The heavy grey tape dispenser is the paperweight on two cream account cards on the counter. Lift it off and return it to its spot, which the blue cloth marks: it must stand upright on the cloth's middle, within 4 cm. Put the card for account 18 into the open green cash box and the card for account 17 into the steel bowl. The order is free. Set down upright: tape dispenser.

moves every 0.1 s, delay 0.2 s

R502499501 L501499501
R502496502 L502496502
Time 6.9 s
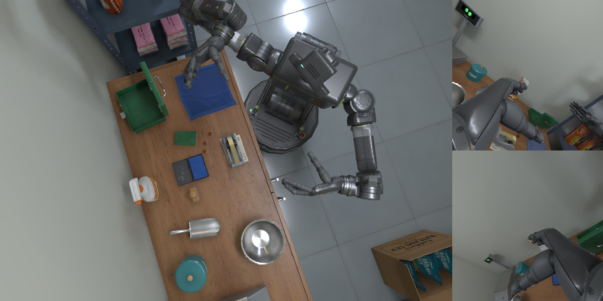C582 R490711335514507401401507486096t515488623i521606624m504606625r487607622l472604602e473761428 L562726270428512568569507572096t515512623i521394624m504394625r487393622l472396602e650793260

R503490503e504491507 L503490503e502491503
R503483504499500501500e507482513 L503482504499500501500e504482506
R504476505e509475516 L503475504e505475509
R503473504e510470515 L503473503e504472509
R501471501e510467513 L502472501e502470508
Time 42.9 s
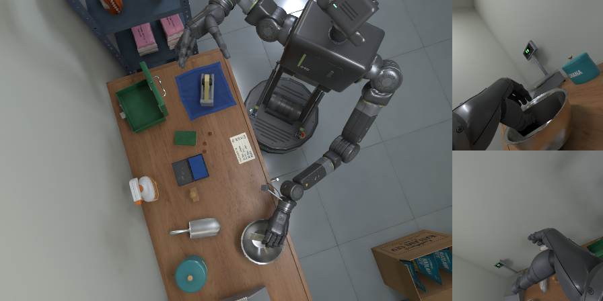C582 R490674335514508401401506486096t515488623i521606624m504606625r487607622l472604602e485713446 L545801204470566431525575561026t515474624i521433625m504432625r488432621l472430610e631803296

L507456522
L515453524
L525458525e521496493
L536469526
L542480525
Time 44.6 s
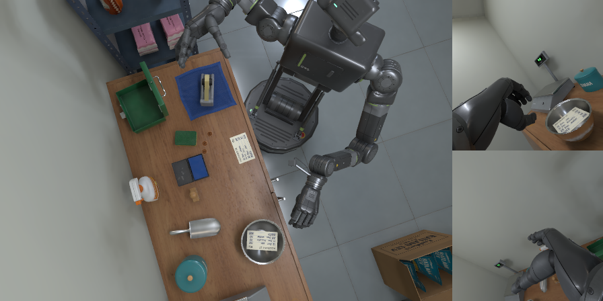C582 R490674336514508401401506486096t515488623i521606624m504606625r487607622l472604602e485713446 L567773227470566431525575561026t515474624i521433625m504432625r488432621l472430610e650804295

L501500499
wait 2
R502496500 L501496500e495502504
R502489500e505487505 L501489500e483504515
R502481501e508477508 L501480500e473500523
R501477501e509472509 L501477500e471495526
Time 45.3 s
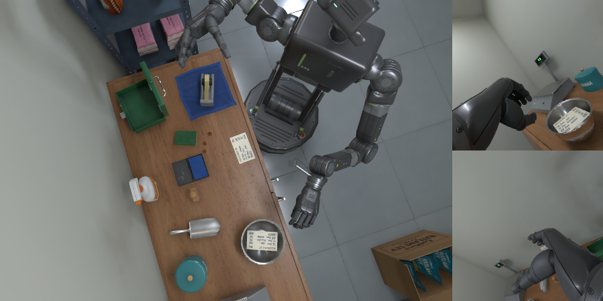C582 R490673336514508401401506486096t515488623i521606624m504606625r487607622l472604602e485713446 L567773226470566431525575561026t515474624i521433625m504432625r488432621l472430610e650804296

R501479499e507473507 L501480499e474492525
R501485498e504480504 L501487499e476495523
R501494497e502490502 L501496498e481500518
Re502498501 Le489503509
hold
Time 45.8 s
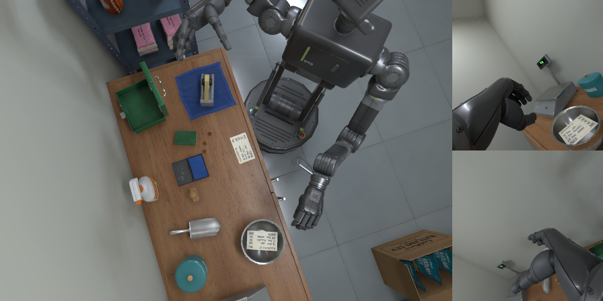C582 R491664336514507401401506486096t515488623i521606624m504606625r487607622l472604602e489701449 L567763227470566431525575561026t515474624i521433625m504432625r488432621l472430610e636802307

hold
hold
hold
R501495499e500496501 L501495500e494497504
R501487500e502488502 L501487500e488491509
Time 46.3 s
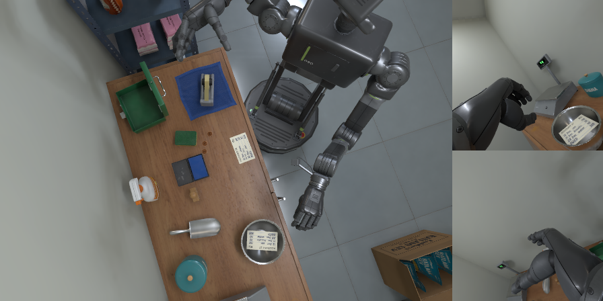C582 R491664336514508401401506486096t515488623i521606624m504606625r487607622l472604602e490700449 L567763226470566431525575561026t515474624i521433625m504432625r488432621l472430610e634803310

R501479500e503479503 L500479500e484483512
R501476499e503475502 L501477500e485479511
R501477498e502476502 L501478499e487479511
R501483498e500481501 L501484499e489482511
R501491498e499490501 Le490490510
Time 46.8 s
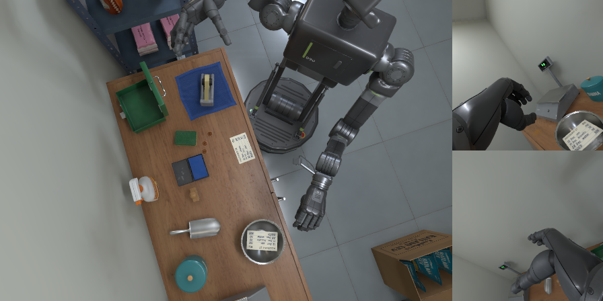C582 R491656336514507401401506486096t515488623i521606624m504606625r487607622l472604602e491692450 L567756227470566431525575561026t515474624i521433625m504432625r488432621l472430610e628797313

L501499499
hold
hold
hold
hold
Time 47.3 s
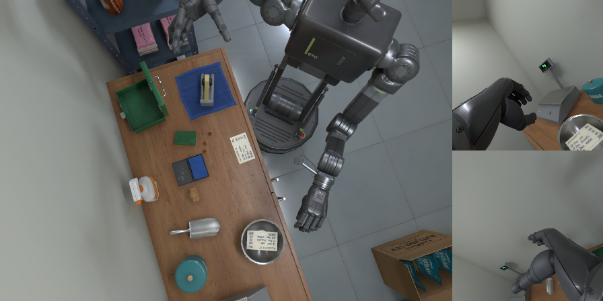C582 R490652335514508401401506486096t515488623i521606624m504606625r487607622l472604602e491687450 L567752226470566431525575561026t515474624i521433625m504432625r488432621l472430610e625793317

R499510499501496501500
R497523498502492501500
R494538496503488502500
R492546495503485502500
R495547493504485503500
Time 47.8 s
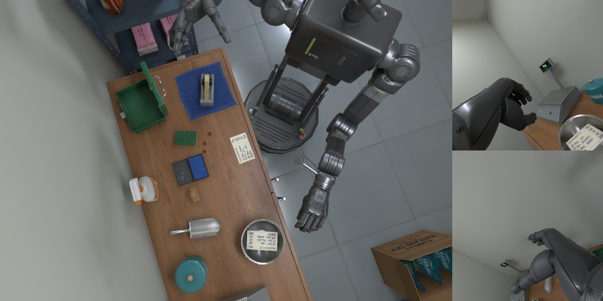C582 R490657335519509402402506481096t515488623i521606624m504606625r487607622l472604602e487693450 L567752226470566431525575561026t515474624i521433625m504432625r488432621l472430610e625793317

R499541491504487503500
R500538491504488503500e483573448
R500543489505487504500
R499550488506487505500
R500552488507487506500
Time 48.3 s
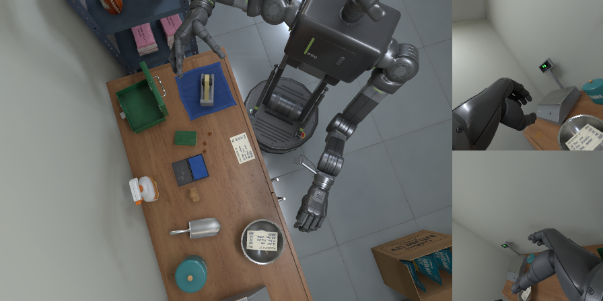C582 R488679333541516410409503459096t515488623i521606624m504606625r487607622l472604602e470733430 L567752226470566431525575561026t515474624i521433625m504432625r488432621l472430610e625793317

R502552487508487507500
R504553485508488508500
R505551483508489508500
R507551482508490509500
R508551482509491510500
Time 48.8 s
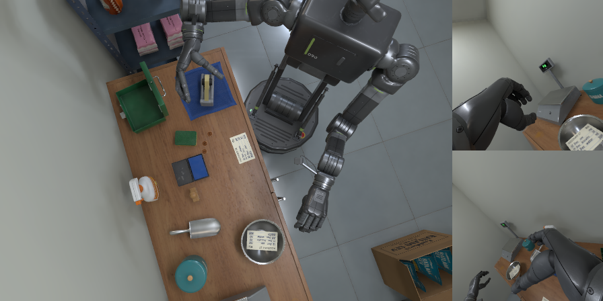C582 R488707326558532425421500439096t515488623i521606624m504606625r487607622l472604602e475759420 L567752226470566431525575561026t515474624i521433625m504432625r488432621l472430610e625793317

R510551482509492510500
R511550482509493511500
R513550482509494512500
R515550483509495512500
R517549483509496513500
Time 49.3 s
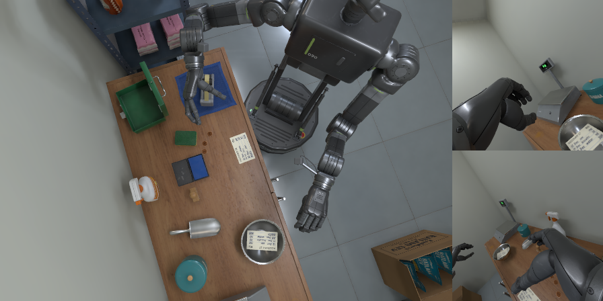C582 R492735318562552441432498427096t515488623i521606624m504606625r487607622l472604602e479766420 L567752226470566431525575561026t515474624i521433625m504432625r488432621l472430610e625793317

R519548484509496513500
R521547485509497514500
R523548486509498515500
R525548488508499516500e511519482
R528547491508500516500
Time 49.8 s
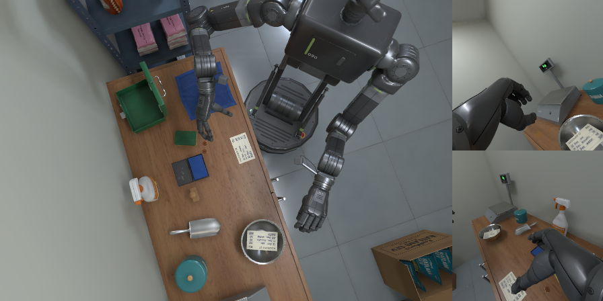C582 R500762309551574456439496421096t515488623i521606624m504606625r487607622l472604602e481769417 L567752226470566431525575561026t515474624i521433625m504432625r488432621l472430610e625793317

R531546494507501516500
R534545497507502517500
R536544501506503518500
R538541506505504519500
R541538512505504519500
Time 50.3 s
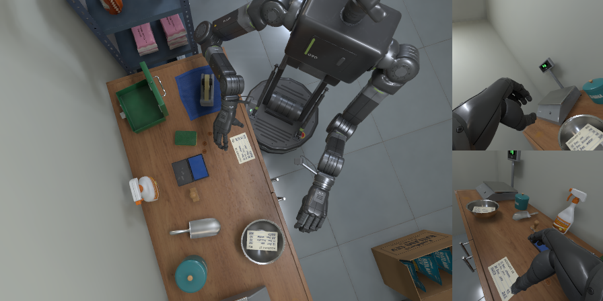C582 R514788306528591468441490420096t515488623i521606624m504606625r487607622l472604602e488780408 L567752226470566431525575561026t515474624i521433625m504432625r488432621l472430610e625793317

R543535517504505518500
R543530521503505517500
R542526524502505516500e536521500
R534519521501505513500e529515501
R524513516500503510500e521510501
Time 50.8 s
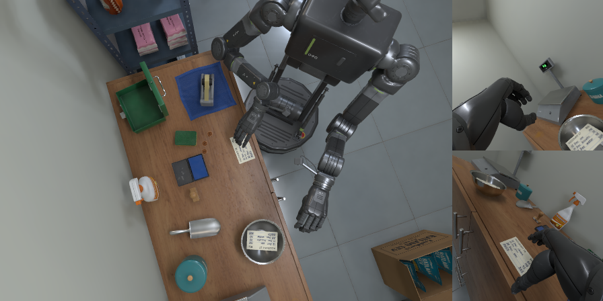C582 R534808312496597475440477424096t515488623i521606624m504606625r487607622l472604602e506795403 L567752226470566431525575561026t515474624i521433625m504432625r488432621l472430610e625793317

R512507508
R504503503
hold
hold
hold
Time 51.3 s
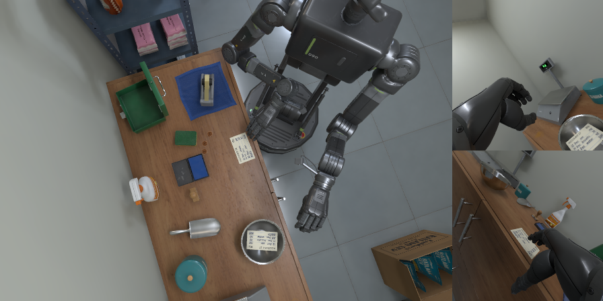C582 R544814319480595476440469426096t515488623i521606624m504606625r487607622l472604602e515799404 L567752226470566431525575561026t515474624i521433625m504432625r488432621l472430610e625793317

hold
hold
R500498500
hold
hold
hold
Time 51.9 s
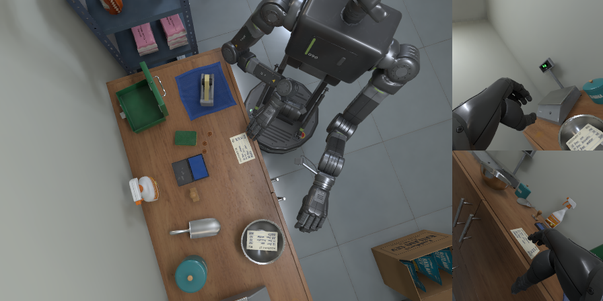C582 R544814319481595476440469426096t515488623i521606624m504606625r487607622l472604602e515799404 L567752226470566431525575561026t515474624i521433625m504432625r488432621l472430610e625793317

Rt505503501i500503499
Rt534524502i501513494m500508499r500503499
Rt557554489i503522488m500522495r499512496l498504497
Rt553580469i505532477m500535486r497525488l494507495
Rt516588454i504526479m500532484r496528484l491513489
Rt485567461i503515486m501520486r497520486l490516486
Rm501510491r498510491l494511489
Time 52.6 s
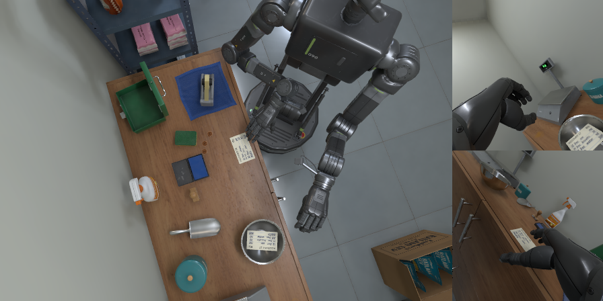C582 R544814319481595476440469426077t572536614i524627613m504628620r486620617l470606601e515799404 L567752226470566431525575561026t515474624i521433625m504432625r488432621l472430610e625793317

Rt488512493i501503496m500507493r499506494
Rt493504498i500502497r499506494l499503496
R498505499501501500500t496502499i500501498m500503497r499504495l498505494
R493514496502501499500
R488525492503500498500
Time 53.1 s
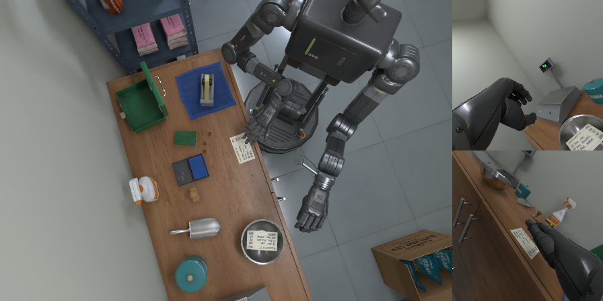C582 R544814319481595476440469426031t559602575i527643597m504652603r483643600l462618591e515799404 L567752226470566431525575561026t515474624i521433625m504432625r488432621l472430610e625793317

R484532490504500497500
R486533492503500497500l500499500e491496504
R493528496e495497503
R498519499
R501508500l499503496
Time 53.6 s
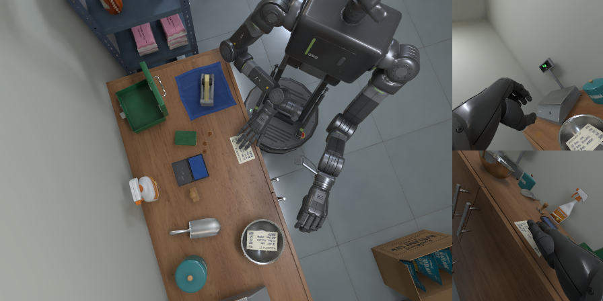C582 R538827316484597481439475425030t555604574i527643597m504653602r482644597l460621588e513798406 L567752226470566431525575561026t515474624i521433625m504432625r488432621l472430610e625793317

R501501500500500500500l499504495
hold
hold
R500503500
R500507500
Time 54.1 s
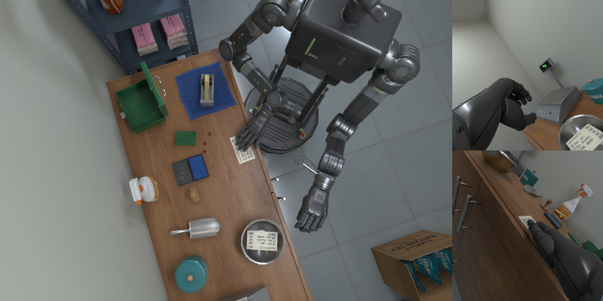C582 R538832315484597481439476425030t555604574i527643597m504653602r482645597l460620589e512798406 L567752226470566431525575561026t515474624i521433625m504432625r488432621l472430610e625793317

R501506501
R502502501
R508500503
R516500506m500499501
R526500509
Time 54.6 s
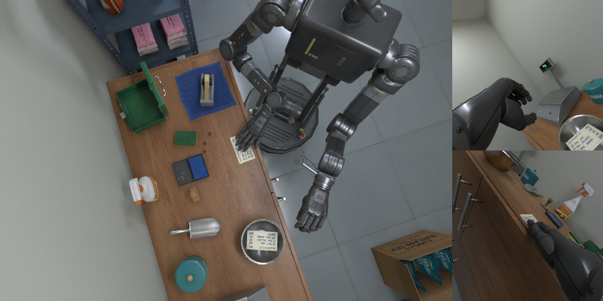C582 R538834315484597481439475425030t555604574i527643597m504654601r482645597l460620589e513798407 L567752226470566431525575561026t515474624i521433625m504432625r488432621l472430610e625793317

R532499511m500499502
R529499510m500498502
R521499507
R511500503m500499501 L500499500
Rm500499502
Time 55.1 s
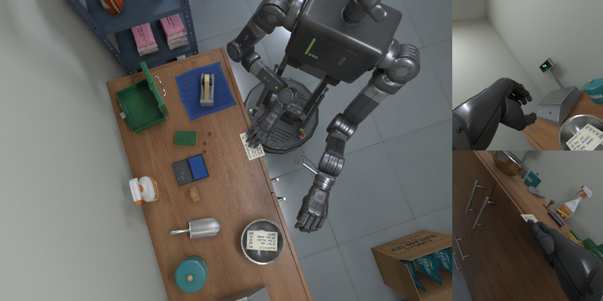C582 R551834320484597481439475425030t555604574i527643597m504654602r482645597l460620589e521801407 L567752226470566431525575561026t515474624i521433625m504432625r488432621l472430610e625793317

hold
hold
Rm500499500
Rm500499501
Rm500499500
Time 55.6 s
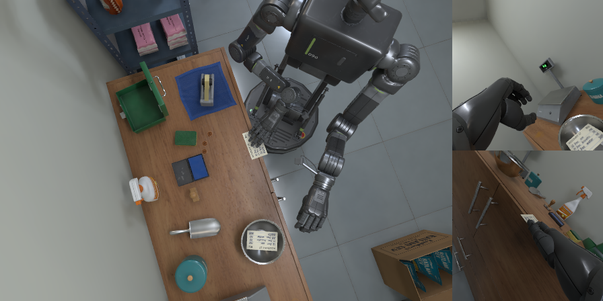C582 R552834320484597481439475425030t555604574i527643597m504654602r482645597l460620588e523802407 L567752226470566431525575561026t515474624i521433625m504432625r488432621l472430610e625793317

R500501500m500498502
hold
Rm500497503
hold
Rm501497504
hold
R500496501499500501500e497499498
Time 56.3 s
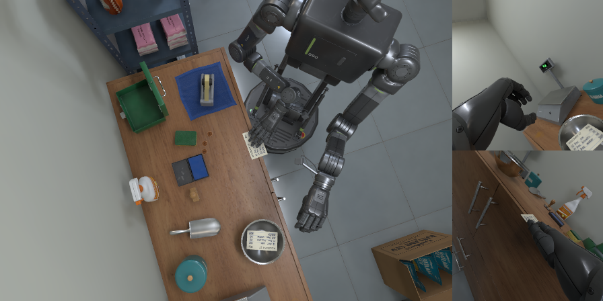C582 R552834320484597481439475425030t555604574i527643597m504654601r482645597l460620588e523802407 L567752226470566431525575561026t515474624i521433625m504432625r488432621l472430610e625793317

R501489501496500503500
R500485499492500506500
R499486497489500509500m499501499
R499488496488500511500m499502498
R499489495487500511500m499502498
R499491495488500510500
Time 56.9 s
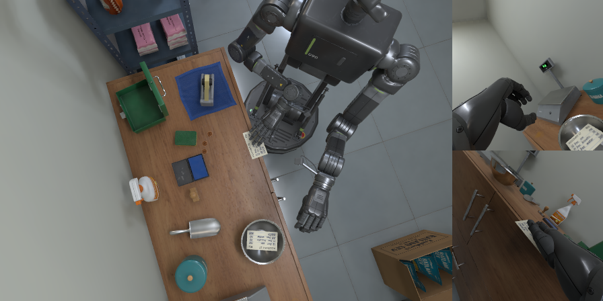C582 R552829320477593471441463428029t555604574i527643597m505651604r482645597l460621588e522802408 L567752226470566431525575561026t515474624i521433625m504432625r488432621l472430610e625793317

R499493496490500508500m500500499
R499495498493500505500
hold
hold
hold
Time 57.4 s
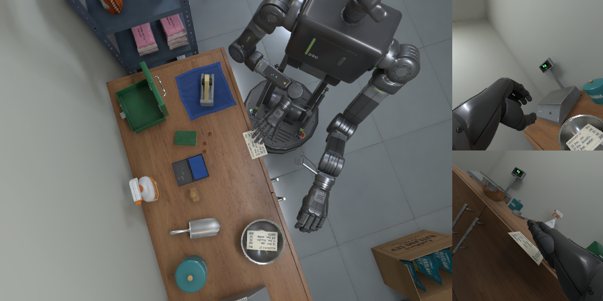C582 R551825317463581455449441437029t555604574i527643597m504653602r482645597l460621588e523802408 L567752226470566431525575561026t515474624i521433625m504432625r488432621l472430610e625793317

Rt503498501i500499502m500500501l500500499
Rt519481511i498491510m500494506r501498502
Rt522452530i496479519m500480516r502490510l502500500
Rt500424543i495472521m500466519r504478518l505496505
Rt456410540i496474517m500466515r504469520l508493507
Rt441429522i498482510m500476509r503478512l508491508
